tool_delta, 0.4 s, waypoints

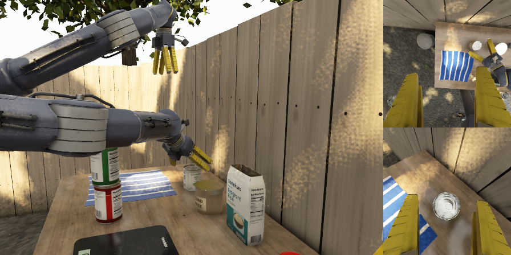R 1 288 961, 36 70 62, 87 0 -50, 110. L -111 -45 1146, 0 100 0, 50 0 -86, 110. Camera 383, 0 16 99, 100 0 0

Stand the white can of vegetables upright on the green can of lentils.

R476501544500500501460 L500500500
